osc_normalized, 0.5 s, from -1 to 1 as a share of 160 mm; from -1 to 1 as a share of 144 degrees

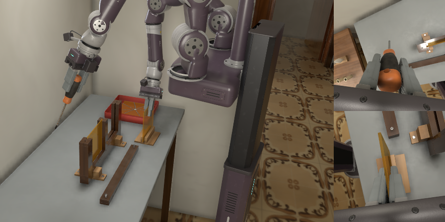R 319 -96 132, -8 41 -91, 99 14 -2, 8. L 367 393 423, 31 21 -93, -30 -91 -30, 33. Base. Camera -326 1354 928, 32 -84 -44, -92 -39 8

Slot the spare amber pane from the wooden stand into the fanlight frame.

[0.132, 0.205, 0.542, 0.012, -0.006, 0.004, 1.00, -0.002, -0.002, 0.001, 0.000, 0.000, 0.000, 1.00, 0.000, 0.000, 0.000]
